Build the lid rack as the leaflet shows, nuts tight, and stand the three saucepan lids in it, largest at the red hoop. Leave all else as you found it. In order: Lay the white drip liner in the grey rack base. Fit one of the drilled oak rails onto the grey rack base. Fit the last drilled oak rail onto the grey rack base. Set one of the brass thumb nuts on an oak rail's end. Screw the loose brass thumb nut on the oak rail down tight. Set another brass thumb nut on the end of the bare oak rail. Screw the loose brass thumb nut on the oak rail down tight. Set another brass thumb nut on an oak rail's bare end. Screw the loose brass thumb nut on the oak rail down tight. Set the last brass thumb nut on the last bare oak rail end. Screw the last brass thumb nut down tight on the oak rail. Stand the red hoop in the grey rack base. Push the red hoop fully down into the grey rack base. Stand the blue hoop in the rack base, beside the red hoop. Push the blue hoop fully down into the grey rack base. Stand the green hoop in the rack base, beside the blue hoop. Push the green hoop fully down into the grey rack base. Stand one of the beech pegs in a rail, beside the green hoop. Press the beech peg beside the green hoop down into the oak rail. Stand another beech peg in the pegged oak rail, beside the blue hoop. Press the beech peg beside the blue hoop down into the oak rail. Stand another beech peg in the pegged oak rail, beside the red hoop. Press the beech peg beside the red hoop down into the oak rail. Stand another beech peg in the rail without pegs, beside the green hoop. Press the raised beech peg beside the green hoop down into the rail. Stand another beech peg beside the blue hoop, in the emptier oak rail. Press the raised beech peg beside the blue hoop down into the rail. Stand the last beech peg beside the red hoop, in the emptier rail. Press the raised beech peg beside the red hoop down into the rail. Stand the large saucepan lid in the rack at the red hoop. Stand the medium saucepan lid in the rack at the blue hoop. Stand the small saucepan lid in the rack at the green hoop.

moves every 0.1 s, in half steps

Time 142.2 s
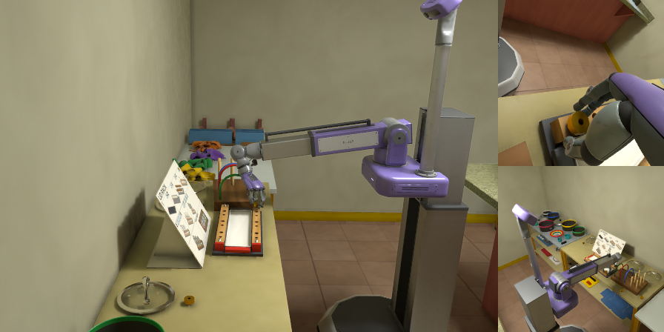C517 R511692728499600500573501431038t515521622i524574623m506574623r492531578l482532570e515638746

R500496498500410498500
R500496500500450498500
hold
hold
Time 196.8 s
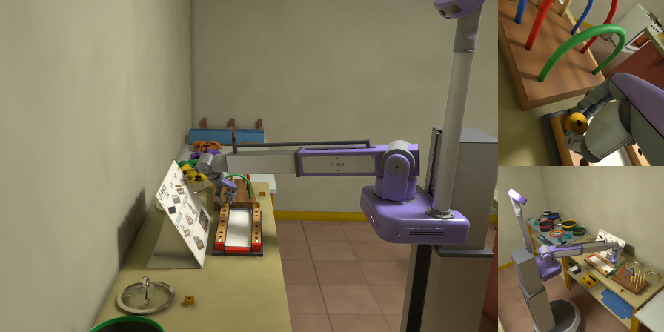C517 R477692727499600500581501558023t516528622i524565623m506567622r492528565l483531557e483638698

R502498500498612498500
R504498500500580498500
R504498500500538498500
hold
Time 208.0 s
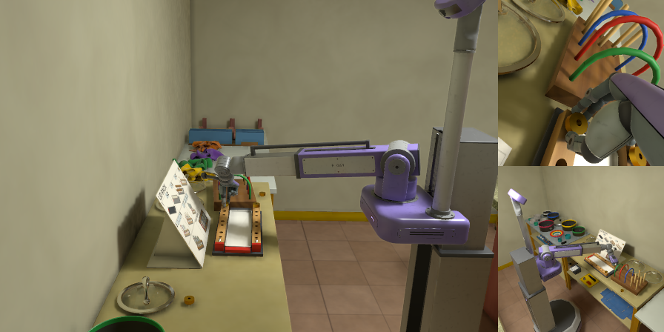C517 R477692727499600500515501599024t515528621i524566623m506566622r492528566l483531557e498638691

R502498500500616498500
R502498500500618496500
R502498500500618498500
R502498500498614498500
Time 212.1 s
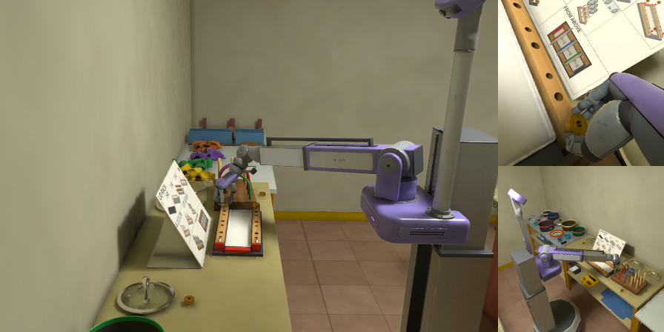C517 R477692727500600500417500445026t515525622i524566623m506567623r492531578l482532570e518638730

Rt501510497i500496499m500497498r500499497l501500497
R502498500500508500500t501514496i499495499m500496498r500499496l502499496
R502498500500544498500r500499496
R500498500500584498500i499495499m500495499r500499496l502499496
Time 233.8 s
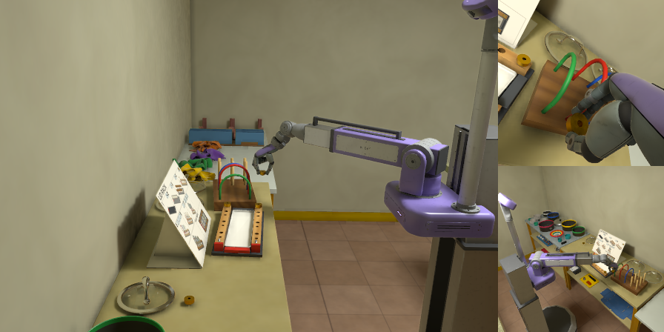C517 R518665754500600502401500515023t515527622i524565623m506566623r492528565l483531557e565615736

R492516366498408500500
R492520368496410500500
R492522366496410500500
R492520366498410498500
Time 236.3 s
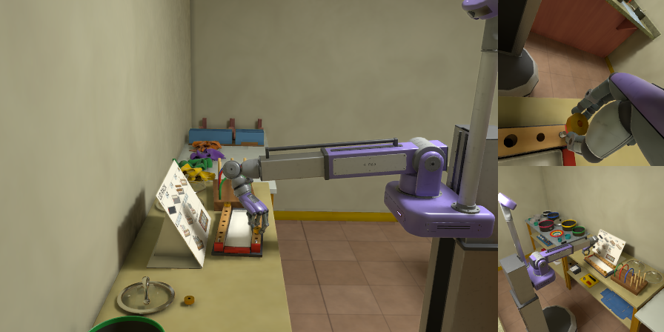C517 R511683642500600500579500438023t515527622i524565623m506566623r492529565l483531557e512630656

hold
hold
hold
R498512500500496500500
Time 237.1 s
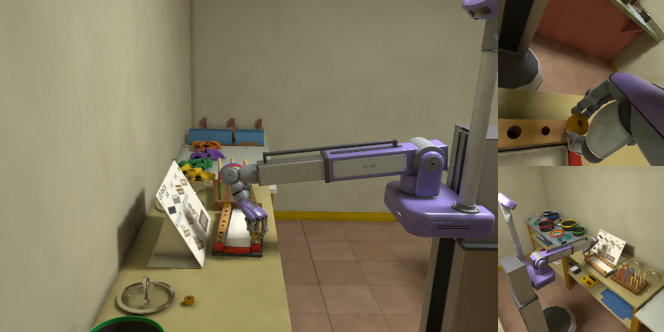C517 R510689641500600500581500442023t514527622i524565623m507567623r492529564l483531556e510635655

R502510502
R504504500t502512496
hold
R502500502
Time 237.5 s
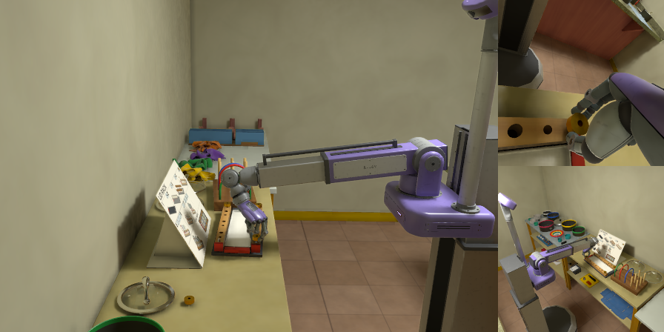C517 R510690641500600501581500442023t514527622i524565623m507566623r492529564l483531556e510637655

R500500504
hold
R500500500
R500502500
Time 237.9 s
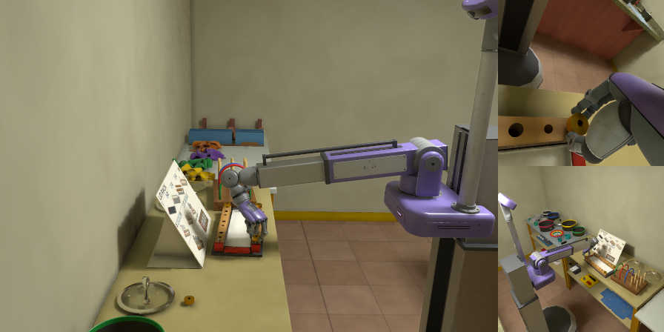C517 R510691641500600500581500442023t514527621i524565623m507566623r492529564l483531556e510637655

R502506502
hold
hold
R502500502
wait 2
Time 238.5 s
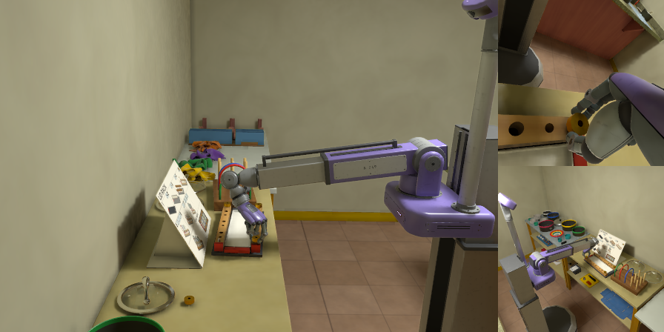C517 R510692641500600500581500442023t514527621i524564623m506566623r492529564l483531556e510638655

R502498500500544500500
R502496500500590500500
R502496500500618502500t503513497i498496499
R502496500500622502500
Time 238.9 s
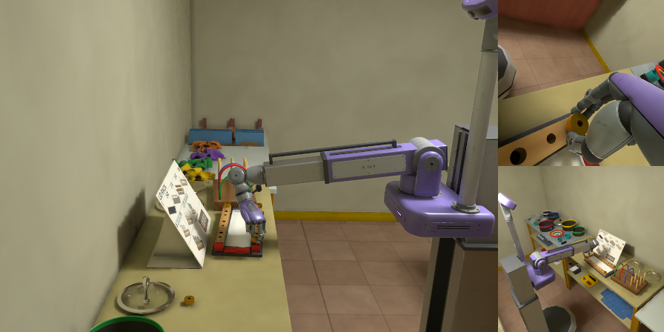C517 R510692641500600501545501411023t514527622i524565623m507566623r492529564l483531556e518637663

R502496500498624502500
R502498502498622502500
R502498502498622502500
R502498502500620502500
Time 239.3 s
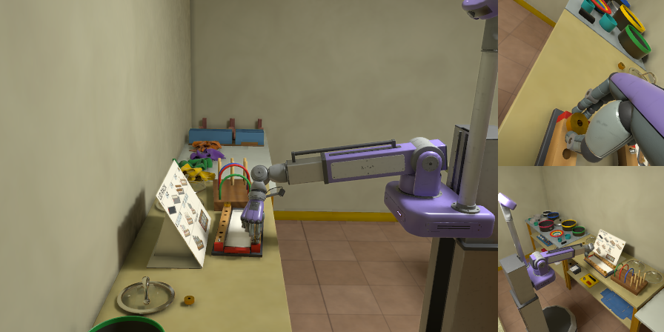C517 R510692641501600500464501407023t515528622i523566623m506566623r492529564l483531556e540637666

R500498502500620502500
R500498502500620502500t501511497i499494499
R502498502500614502500
R502498502502606502500
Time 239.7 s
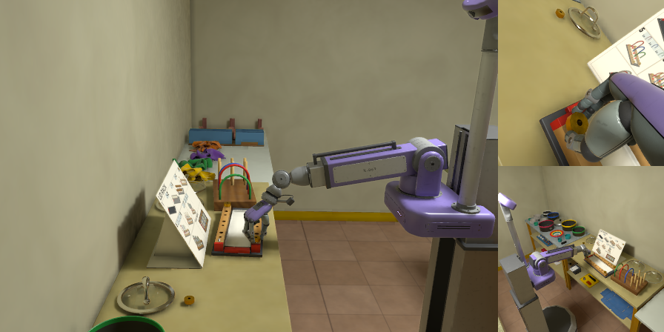C517 R510692641502600499408501461023t516528622i523566623m507567623r492529564l483531556e558636656

R502498502502602502500
R502498502502604502500t499511497m499491497
R500498502502608502500
R500498504502612502500
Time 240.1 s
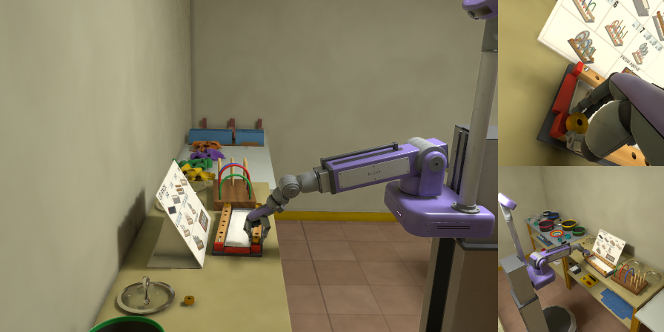C517 R509692641501600499405501530023t516528622i523566623m506567623r492529564l483531556e561636641

R500498504502618500500
R502498504502622500500
R502498504502622500500
R502498504502620500500
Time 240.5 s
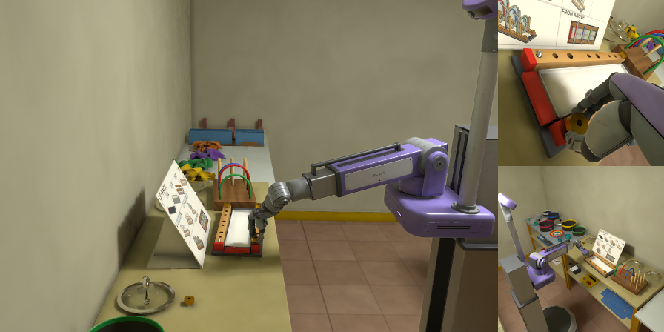C517 R509692641500600499448501585023t516528622i523566623m506566623r492529564l483531556e549637625

R502498506500620498500
R504498504500620498500
R504498504500620498500t499513496i500495499m500493497
R504498502500620498500
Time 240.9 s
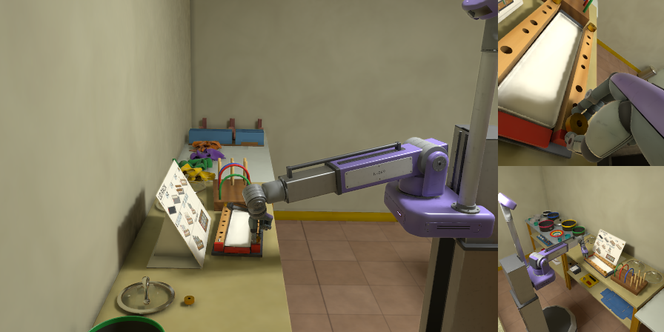C517 R509692641499600500537501593023t515527622i523565623m506565623r492529564l483531556e527637621

R504498502500602498500
R504496502500560498500
R504496502500522498500
hold
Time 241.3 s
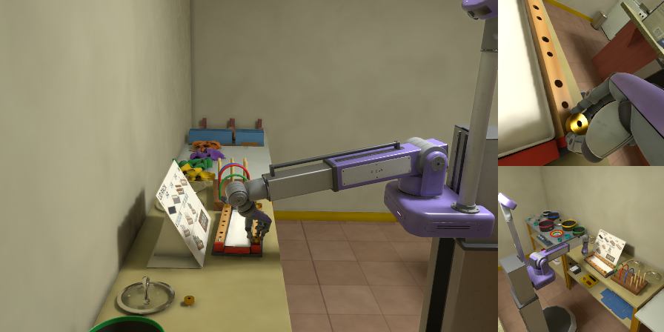C517 R509692641499600500575500566023t514527622i524564623m506566623r492529564l483531556e516638625

hold
R504498502500494500500t500511497i499497499m500494498r500500499
R504498502500484500500t500505499i500499500m500498499
R502498500498450500500t500499500i500501500m500501500r499500500l499500500
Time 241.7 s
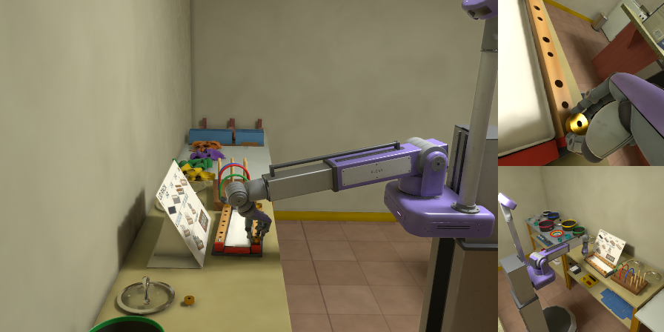C517 R509692641500600501573500568024t515526622i524565623m506566623r492529564l483531556e516638625

R502498500498414500500r499500500l499500500
R502498498500390500500t499499500i500501500m500501500r500500499l501500500
R502498500500384502500m500501500r501500500l501500500
R502498500500384502500t500498500i500501500m500503500
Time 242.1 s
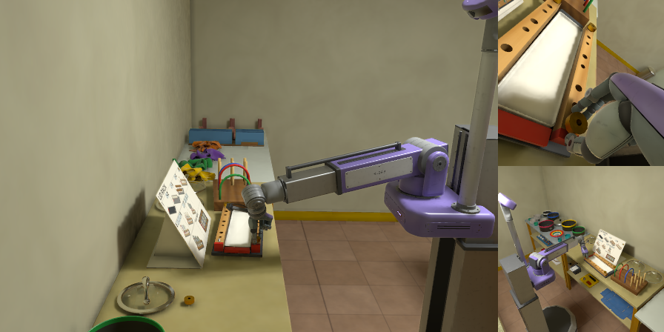C517 R509692641501600499517500599028t514525622i525568623m506568623r492529564l483531556e532637620

R504498502500384502500t500495500i500505500m500507500r500500503l500500502
R504498500500384502500i499507500l500500508
R504496502500384502500t500497500m500504500r499501509l500500506
R502496502500384502500t501499500i499502500l500501509
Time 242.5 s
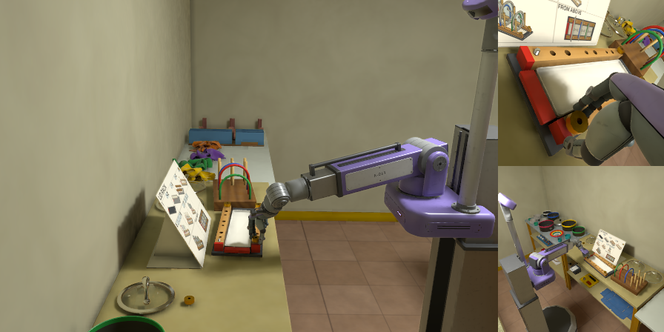C517 R510692641501600499444501583038t514521622i524574623m506574623r492529569l482531562e552637627

R502496504500384502500r499501504l500501503
R502498502500386504500r500501503l500501502
R502496504498388504500r500501503l500501502
R502496504498390504500
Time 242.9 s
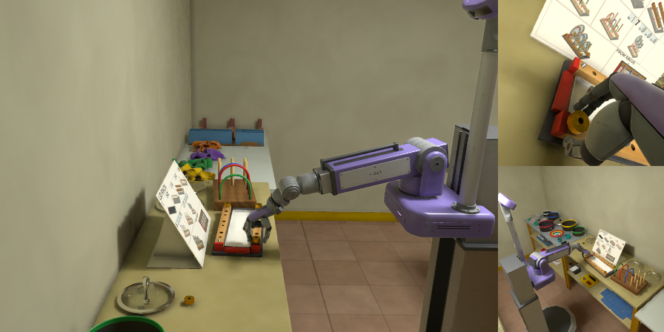C517 R510692641502600500402502520039t515520622i523574623m506575623r492530575l482532565e562636642

R500494506498394504500r500501503l500501505
R500496504498392504500t500501500
R498496504498388502500
R498496504498386502500
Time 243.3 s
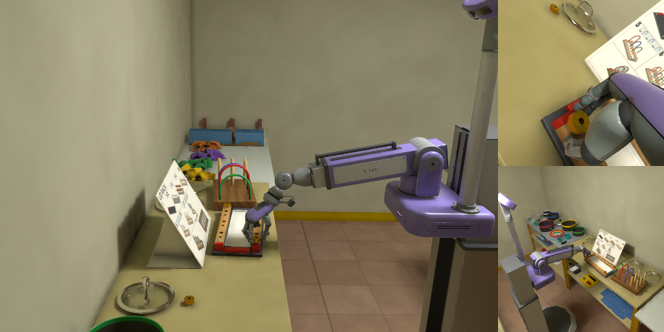C517 R510692641502600500413502450038t515521622i523574623m506575623r492532578l482533570e556636658

R498496504498384502500l500500501
R498496504498384502500
R498498504498384502500
R498498502498384500500
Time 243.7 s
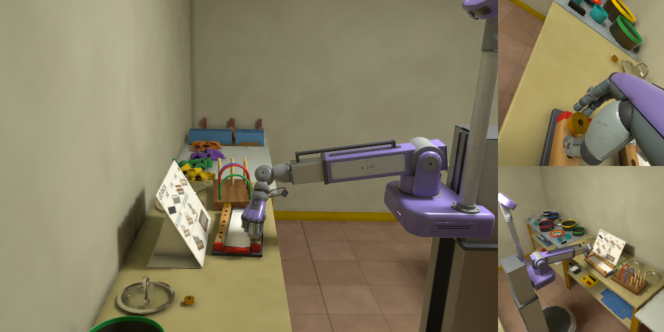C517 R510692641500600500473500404038t515521622i523574623m506575623r492532578l482532570e538637667

R498498502500386500500
R498498502500386500500
R498500502500386500500
R498500502500386500500
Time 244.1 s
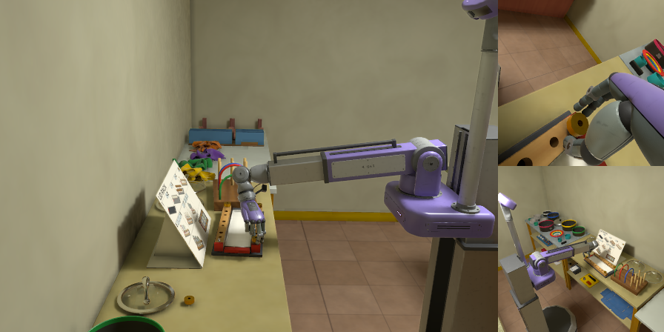C517 R510692642500600500548500412038t515521622i523574623m506575623r492532578l482532570e518637663

R500500500500386500500
R500498500500416500500
R500498500500456498500
hold
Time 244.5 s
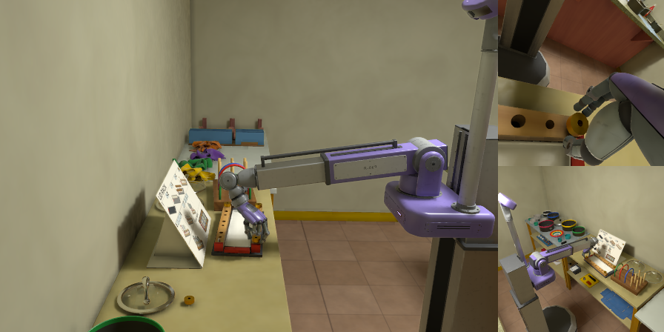C517 R509692642500600500588500452038t515521622i523574623m506575623r492532578l482532570e508638653

hold
hold
R502498500t500503500i500495500m500497500
R504498500500500502500t500506500i500493500m500494500
Ri500493500
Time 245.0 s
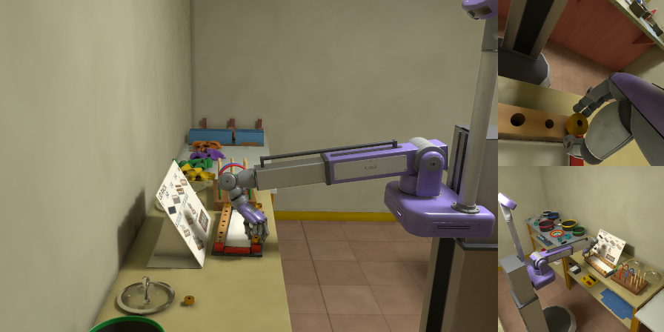C517 R510692641500600500588500453032t515524622i523570623m506572623r492532578l482532570e508638652

R502498502t500505500i500494500m500494500
Rt500500499m500494500
Rt500505498i500497499m500498499
Rt501510497i499495499m500497498r500499496l501499497
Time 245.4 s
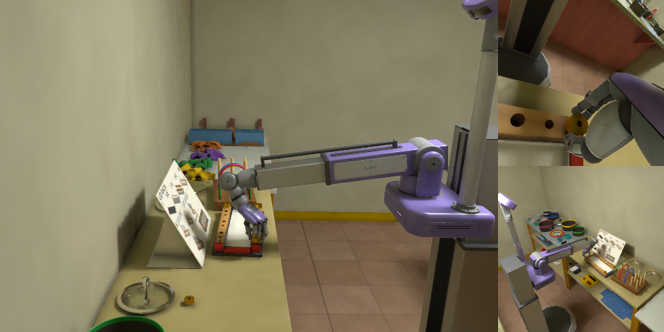C517 R510692641500600500588500453026t515525622i524566623m506567624r492532578l482532570e508638652

R502498502500508500500l502499496
R502498502500544500500i500495499r500499496
R502498500500584500500m500497499r500499496l502499496
R502498500500608500500m500496499r500499496l501499496
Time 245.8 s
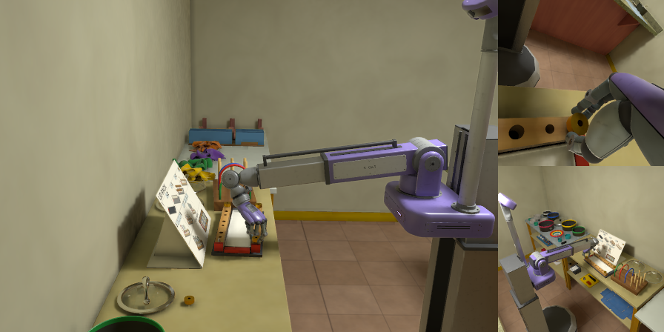C517 R510692641500600501572500431024t515527622i524565623m506567623r492530574l483531566e512638658

R502498500500612500500t501510498i499494499m500495499r500499496l501499496
R502498500498614502500t502511497m500494498r500499496l501499496
R500498500498614502500i498493499r500499496l501500497
R500498502500614502500r500499496l501500497
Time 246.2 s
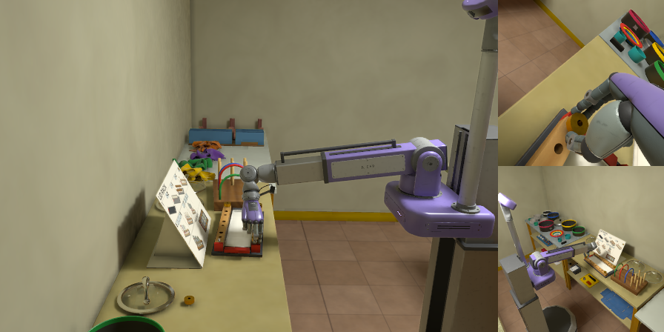C517 R510692641500600500512500401023t515527622i525565623m507567623r492529570l484530561e530637667

R500498502500614500500r500499496
R500498502500614502500t501511497r500499496l500501498
R500498502500612502500
R500498502502612502500
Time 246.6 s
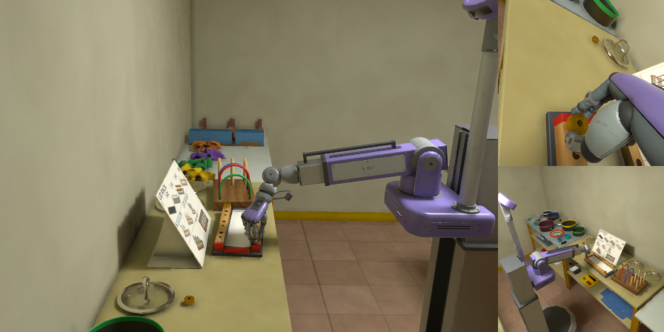C517 R510692641501600500439501421023t516527622i524565623m507567623r492528566l484530558e550637663

R500498504502614502500r499501498
R500498504502610502500
R500498504502606502500
R500498504502604502500
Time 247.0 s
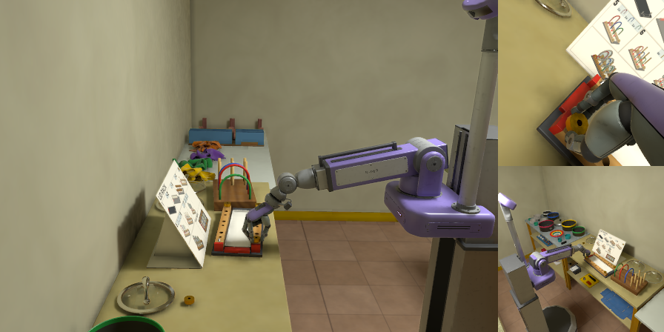C517 R509692641501600499400501494023t516528622i524565623m507567623r492529565l483531557e561636649

R500498504502606502500
R500498504502610500500
R500498506502614500500
R500498506502614500500
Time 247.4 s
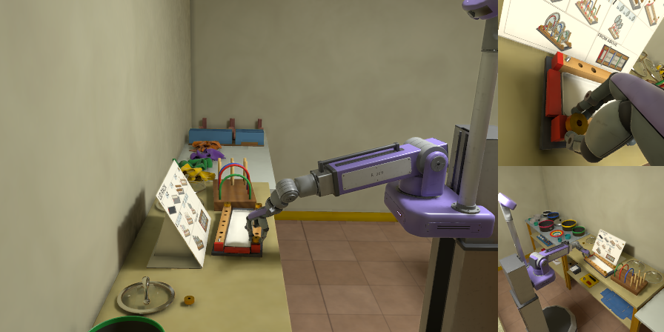C517 R509692641501600499422501563023t516527622i524565623m507567622r492529565l483531557e557636633

R500498506502614500500
R502498504500616500500
R502498504500614500500m500497499r500500498
R502498504500614498500
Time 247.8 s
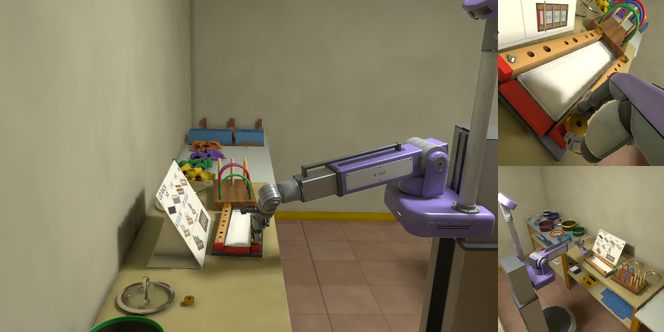C517 R509692641499600499490500599023t516526622i524564623m507565622r492529565l483531557e540637622

R502498504500614498500
R504498504500614498500
R504498502500612498500
R502498502498582498500
